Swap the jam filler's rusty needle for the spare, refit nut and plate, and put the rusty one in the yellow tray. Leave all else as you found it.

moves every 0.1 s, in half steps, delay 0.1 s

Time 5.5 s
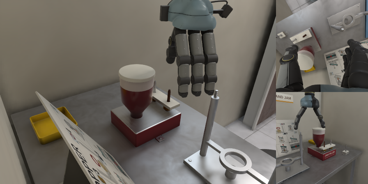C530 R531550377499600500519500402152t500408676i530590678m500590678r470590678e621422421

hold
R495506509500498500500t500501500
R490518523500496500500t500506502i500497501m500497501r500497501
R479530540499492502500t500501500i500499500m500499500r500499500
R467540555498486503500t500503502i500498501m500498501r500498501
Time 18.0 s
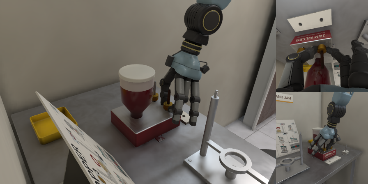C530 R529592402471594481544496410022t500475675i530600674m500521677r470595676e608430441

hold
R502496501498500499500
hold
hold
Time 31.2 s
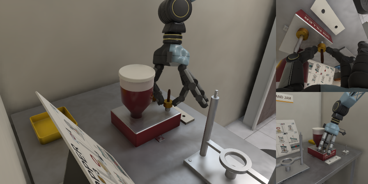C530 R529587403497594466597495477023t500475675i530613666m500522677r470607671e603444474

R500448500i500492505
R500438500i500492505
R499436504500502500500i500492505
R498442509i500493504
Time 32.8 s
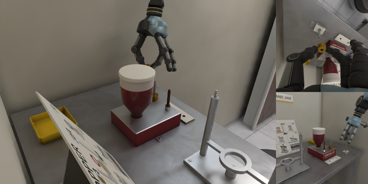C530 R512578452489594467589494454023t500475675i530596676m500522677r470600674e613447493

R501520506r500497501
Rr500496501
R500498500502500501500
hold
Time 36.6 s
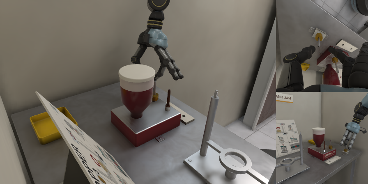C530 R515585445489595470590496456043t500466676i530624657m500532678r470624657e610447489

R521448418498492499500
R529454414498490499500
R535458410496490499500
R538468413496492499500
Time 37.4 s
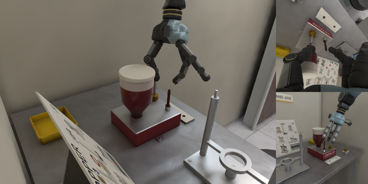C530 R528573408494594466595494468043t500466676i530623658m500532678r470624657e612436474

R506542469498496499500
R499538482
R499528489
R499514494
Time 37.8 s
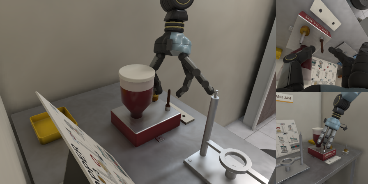C530 R529581403495594466595493470042t500466676i530623658m500532678r470624657e607440473

hold
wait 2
Rt500502500m500497500
Rt500505500m500494500
hold
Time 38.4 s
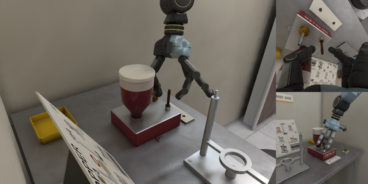C530 R529581403495594466595494470036t500469676i530623658m500528678r470624657e606440473

Rt500505500m500494500
Rt500505500m500494500
Rt500505500m500494500
Rt500504500m500494499
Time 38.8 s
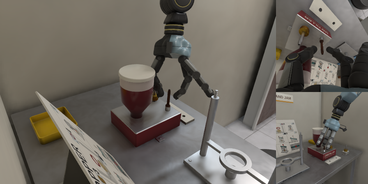C530 R529581403495594466595494470026t500473676i530623658m500523678r470624657e606440473

Rt500504500m500494499
Rt500504500m500495500
Rt500504500m500496500
Rt500504500m500496500
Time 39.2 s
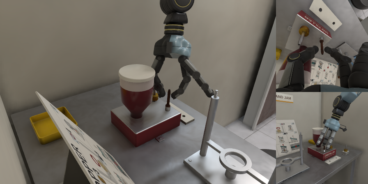C530 R529581403495594466595494470014t500478676i530623658m500516678r470624657e606440473

Rt500504500m500495500
Rt500504500
Rt500504500m500495500
Rt500504500m500495500
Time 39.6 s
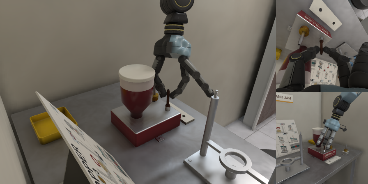C530 R529581403495594466595494470007t500482676i530623658m500512678r470624657e606440473

Rt500501500m500498499
Rt500503498i500499500m500493496r500497503
Rt500507497i500496504m500488494r500493506
Rt500509496i500492506m500486493
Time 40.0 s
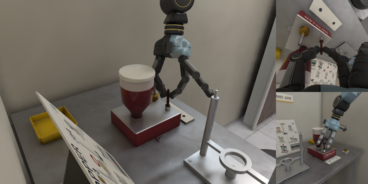C530 R529581403495594466595494470004t500483675i530620661m500511677r470622659e606440473

R500498500i500492506m500487495r500492506
R500492500i500492506r500492506
R500478500i500492505m500487495r500492506
R498466503500502500500i500492505r500492505
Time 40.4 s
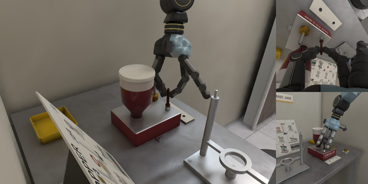C530 R529579403495594466595494469004t500483675i530611668m500510678r470612667e607439473

R486462512500504500500i500493504r500492505e518484496
R471468521500504500500i500492504m500487494r500492505e510494500
R452482536500506500500i500493504r500492505e494510511
R435494551500510500500i500494503r500493504e484522518
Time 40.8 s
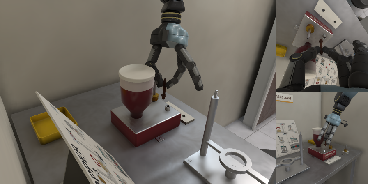C530 R521572409494594466593494465003t500483675i530600674m500510678r470602673e609438473

R429500561498510499500i500494503e478530521
R428502566499510502500
R430504570499512502500
R435510573500512500500i500498501r500498501
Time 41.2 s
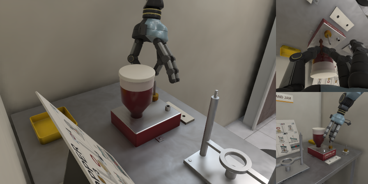C530 R507573422492594466591493459003t500483675i530596676m500510678r470599675e604445478

R439522574502510501500
R442534571502510501500
R445546567502512501500
R450554560500512503500
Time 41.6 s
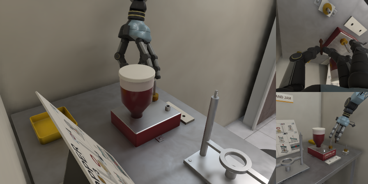C530 R494580438489594467587493451003t500483675i530595677m500510678r470597676e598456484

R461556546500510503500
R474554533502508501500
R486544515
R495530503
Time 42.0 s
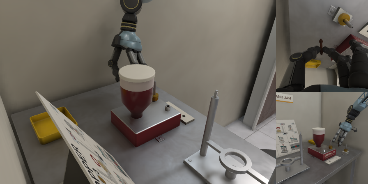C530 R488592445487594467584493447003t500483675i530595677m500510678r470597676e593465487

R499514502502502501500
R500504500500502500500
hold
hold
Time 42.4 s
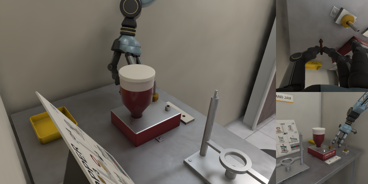C530 R487593446487594468584493446003t500483675i530595677m500510678r470597676e592466487

R503504500499500502500
R504508501
R504510501499500502500
R503510500499500504500
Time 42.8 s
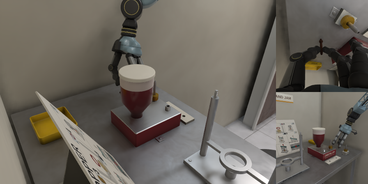C530 R488595446486593467584494446003t500483675i530595677m500510678r470597676e593466488

hold
R503500500500500500500
R500498500
hold
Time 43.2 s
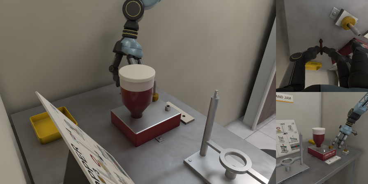C530 R488595446485593467584494446003t500483675i530595677m500510678r470597676e593466488

Rt500506498m500490496
R500502500t500502500m500497499
Rt500499500m500501500
hold
Rt500499500
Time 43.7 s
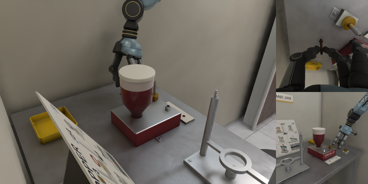C530 R488596446485593467584494446007t500482675i530595677m500512678r470597676e593467488

Rt500499500m500500499
Rt500497500m500503500
Rt500492500i500510495m500510500r500509495
Rt500489500i500517491m500513500r500516490
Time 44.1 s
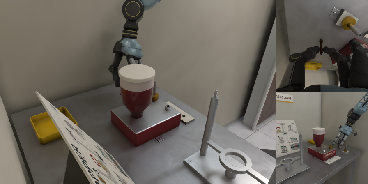C530 R488596446485593467584494446013t500479676i530596676m500515678r470599675e593467488

Rt500489500i500518489m500512500r500516490
Rt500493500i500515490r500516489
Rt500498500i500512491r500513490
Ri500511491r500510492
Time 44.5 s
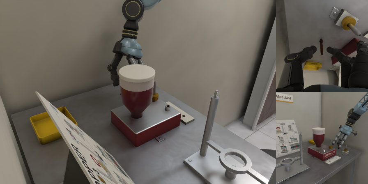C530 R488596446485593467584494446034t500469676i530619662m500527678r470620661e593467488

R502494501m500501500
R504478508
R509462515i500502498r500501499
R518452519500498500500
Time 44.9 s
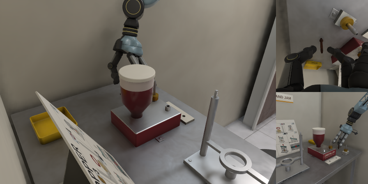C530 R489591447485593467584495446034t500470676i530624658m500527678r470624657e595464489

R533454523500496500500
R554470525500494497500
R570484527500494497500
R577492525501492498500
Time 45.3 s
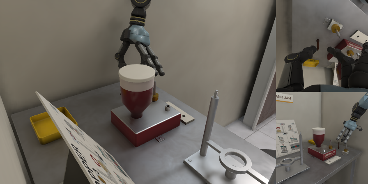C530 R502584454487593467586494450034t500470676i530624657m500528678r470624657e604456493

R572498521501492498500e542466515
R556508513
R534524501500496497500
R513538493
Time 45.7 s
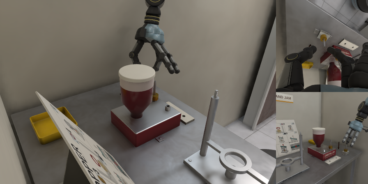C530 R512586456488594467588494453034t500470676i530624657m500528678r470624657e611451496

R501542488
R497536488
R497522490
hold
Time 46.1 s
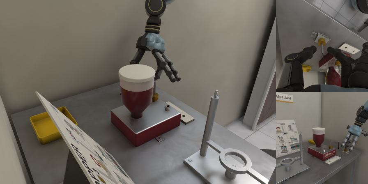C530 R512594453489594466588493453034t500470676i530624657m500528678r470624657e607455496

R501502498
hold
R500500500
Rt500503500m500497500
Rt500505500m500495500
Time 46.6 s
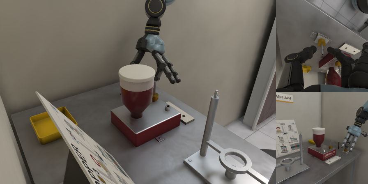C530 R512594453489594467588493453032t500471676i530624657m500526678r470624657e607455496

hold
Rt500504500m500495500
Rt500504500m500495500
Rt500504500m500495500
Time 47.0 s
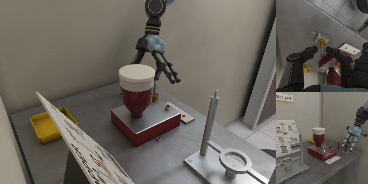C530 R512594453489594467588493453022t500475676i530624657m500521678r470624657e607455496

Rt500504500m500495500
Rt500504500m500495500
Rt500504500m500495500
Rt500504500m500495500
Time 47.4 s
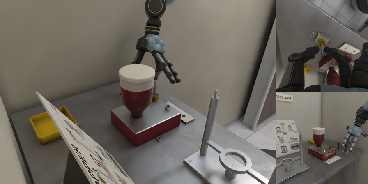C530 R512594453489594467588493453012t500480676i530624657m500515678r470624657e607455496

Rt500504500m500495500
Rt500504500m500495500
Rt500504500m500498500
Rt500502499i500499501m500495498r500499501
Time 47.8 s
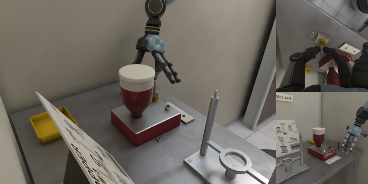C530 R512594453489594467588493453006t500483676i530624657m500512679r470624657e607455496

Rt500505498i500495504m500490495r500494505
Rt500508496i500493506m500485492r500493506
Ri500492506m500486493r500492506
R500496500t500509496i500492506m500486494r500492506
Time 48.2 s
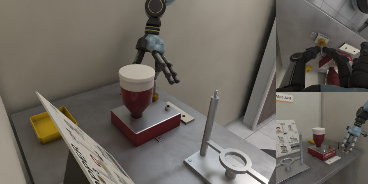C530 R512594453489594467588493453003t500484675i530618662m500510677r470618663e607455496

R500486500i500492506r500492506
R500472500i500492505r500492505
R505458491500498500500i500492505r500492505
R510450475500496500500i500492505r500492505
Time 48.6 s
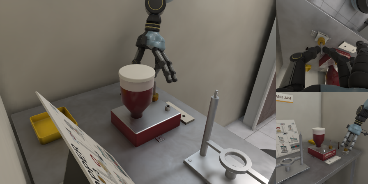C530 R513589453489594467588493454003t500484675i530608669m500511677r470608669e609452495

R517452452500494500500i500492505r500492505
R526458431500492500500i500492504r500492505
R532462416500490500500i500491504r500494503
R538464413500492500500
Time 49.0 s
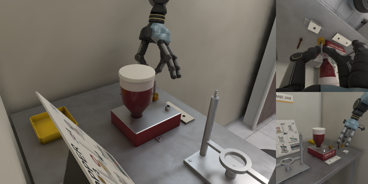C530 R518579439491594466591494459003t500484675i530599674m500511677r470599675e612444489

R538466413500492500500
R535466410498490499500i500498501r500497501
R530468409500490497500e505472455
R525472410500492500500e501474450
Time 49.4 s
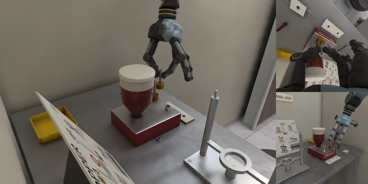C530 R526571417494594466594494465003t500484675i530595676m500511677r470595676e614437480

R520484416500492500500
R513498434498494499500
R507512455498496499500
R504522478
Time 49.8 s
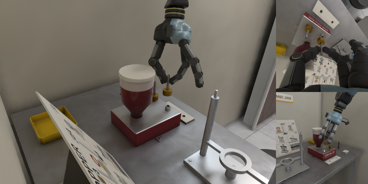C530 R529571404495594466595494469003t500484675i530594676m500511677r470595676e612435472

R502520491500498500500
R500510500
hold
hold
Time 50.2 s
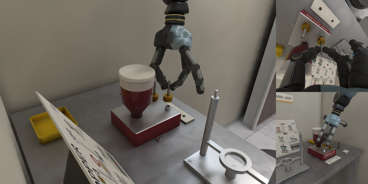C530 R529574403495594466595494469003t500484675i530594676m500511677r470595676e610437472

hold
R500500500
hold
R501506498499500502500
R504518498499500504500
